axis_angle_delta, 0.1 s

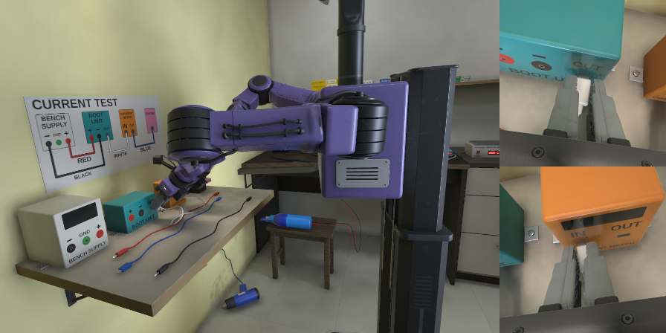R 618 -108 61, 72 -14 -68, -20 -98 0, 11. L 639 4 60, 73 -13 -67, -18 -98 0, 15. Base. Camera 146 784 360, 22 -95 -22, -98 -21 -7

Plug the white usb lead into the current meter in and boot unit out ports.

right position: 1.6 -0.6 -0.1; rotation: -0.14 -0.94 -0.31 0.6; gripper: 0.0
left position: 1.6 -0.2 -0.1; rotation: -0.08 -1.00 -0.04 0.5; gripper: 0.0
base: 0.0 0.0 0.0
